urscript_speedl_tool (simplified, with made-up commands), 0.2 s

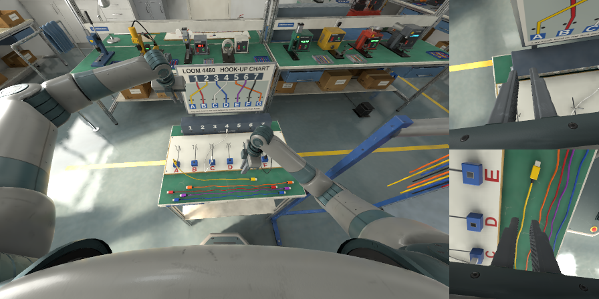R 96 681 358, -16 99 -1, 7 0 -100, 19. L -236 478 651, -3 88 47, 100 0 7, 19. Base. Head 0 54. Camera 1594, 0 82 58, 100 0 0

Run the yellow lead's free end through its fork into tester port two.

right: speedl(in_tool([0.218, 0.016, 0.064, -0.03, 0.36, 0.01]), a=5)
right: rq_move(217)
left: speedl(in_tool([0.000, 0.003, -0.001, 0.00, 0.00, 0.00]), a=5)
left: rq_move(217)
set_base([0.000, 0.000, 0.00])
set_head([0.00, 0.00])
